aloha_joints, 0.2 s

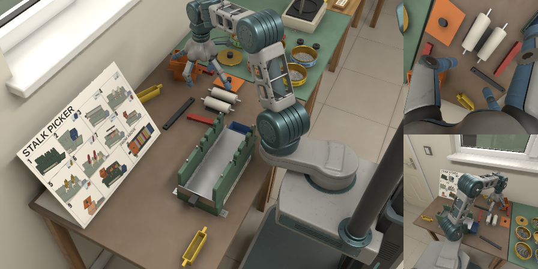R joints -11 39 24 90 -1 65 -106, 591 -165 117, 0 0 -100, 21 98 0, 85, tips 0 -50 158, 124 0 138, 0 54 158, -124 0 138. Torso joints 509. Camera 43 846 1115, 31 -58 -75, -88 -47 0
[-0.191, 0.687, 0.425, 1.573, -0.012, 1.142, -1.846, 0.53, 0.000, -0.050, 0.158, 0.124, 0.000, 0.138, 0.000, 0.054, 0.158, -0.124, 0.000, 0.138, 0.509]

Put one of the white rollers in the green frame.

[-0.248, 0.772, 0.385, 1.662, 0.005, 1.096, -1.949, 0.40, 0.000, -0.038, 0.158, 0.124, 0.000, 0.138, 0.000, 0.042, 0.158, -0.124, 0.000, 0.138, 0.509]
